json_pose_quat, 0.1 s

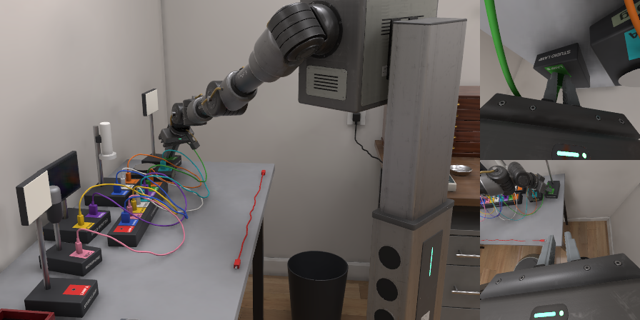R 535 -270 344, 46 54 -71, 76 -65 1, 20. L 784 95 57, 58 -7 -81, 13 99 0, 12. Base. Camera -720 1202 625, 68 -66 -31, -70 -71 -2
{"right": {"position": [0.535, -0.270, 0.344], "rotation": [0.158, -0.838, -0.388, -0.349], "gripper": 0.020}, "left": {"position": [0.784, 0.095, 0.057], "rotation": [0.306, 0.063, 0.950, -0.018], "gripper": 0.012}, "base": [0.000, 0.000, 0.000]}

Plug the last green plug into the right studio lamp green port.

{"right": {"position": [0.532, -0.270, 0.344]}, "left": {"position": [0.781, 0.095, 0.049], "rotation": [0.305, 0.063, 0.950, -0.018], "gripper": 0.000}}
